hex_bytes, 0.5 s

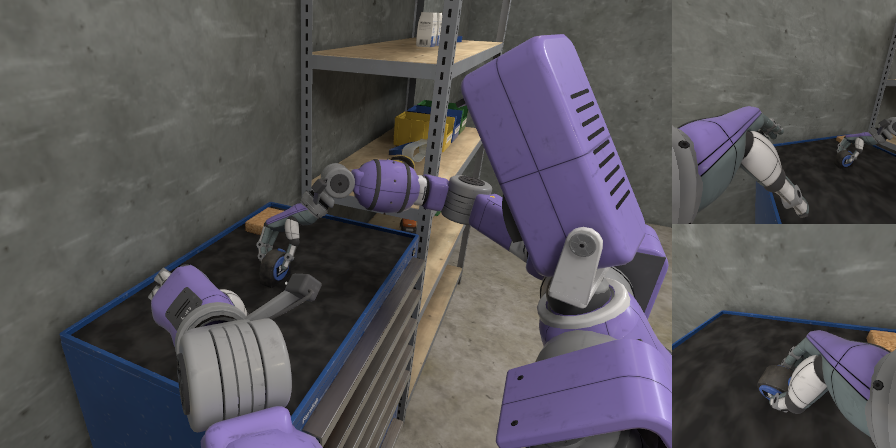R -117 495 827, -15 81 -56, -92 10 38, 30, tips 15 22 125, 21 67 126, 4 67 125, -13 65 121. L -127 325 439, 9 68 73, 83 35 -44, 96, tips 15 12 123, 21 -106 124, 4 -106 125, -13 -107 122. Camera 1497, 1 44 90, 100 -3 0

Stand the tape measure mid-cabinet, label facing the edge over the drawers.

8307F876271A8259457727FF7527FE8028B18027FF8B280280C8B3802800800800800800800000800800800800800800800800800800800800
